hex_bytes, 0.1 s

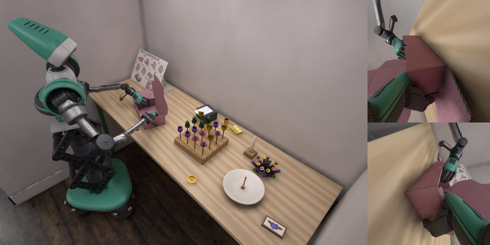R -204 1003 1194, 44 85 30, -46 -7 88, 17, tips 15 35 123, 21 68 124, 4 66 124, -12 66 120, -28 72 110. L -296 997 1424, 69 66 31, -38 -4 92, 0, tips 12 -37 124, 23 -49 124, 3 -49 124, -12 -50 121, -27 -49 109. Base. Camera 1026, 0 64 77, 100 1 0

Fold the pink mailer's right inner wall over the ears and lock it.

800800800800800800FB980080080080080080080080080080082380B800800800800800800800800800FEB800800800800800800800800800800800800800800800800800800
